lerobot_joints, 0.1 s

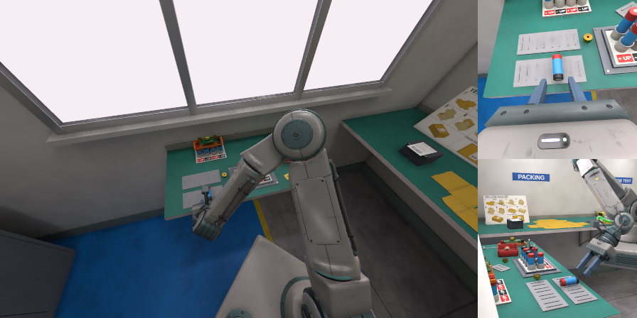R joints -40 49 57 135 -121 67 -43, 177 464 53, 48 51 -71, 73 -68 0, 42. Torso joints 486. Base. Head 32 50. Camera -11 191 693, 55 34 -76, 53 -85 0
{"j1.pos": -39.9, "j2.pos": 49.2, "j3.pos": 57.1, "j4.pos": 135.0, "j5.pos": -121.1, "j6.pos": 67.2, "j7.pos": -42.5, "grip.pos": 39, "t1.pos": 486.1, "forward.pos": 0.0, "left.pos": 0.0, "turn_left.pos": 0.0, "pan.pos": 32.2, "tilt.pos": 49.8}

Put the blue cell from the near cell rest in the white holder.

{"j1.pos": -39.8, "j2.pos": 49.6, "j3.pos": 56.7, "j4.pos": 134.7, "j5.pos": -121.6, "j6.pos": 66.9, "j7.pos": -42.7, "grip.pos": 39, "t1.pos": 486.0, "forward.pos": 0.0, "left.pos": 0.0, "turn_left.pos": 0.0, "pan.pos": 32.2, "tilt.pos": 49.8}
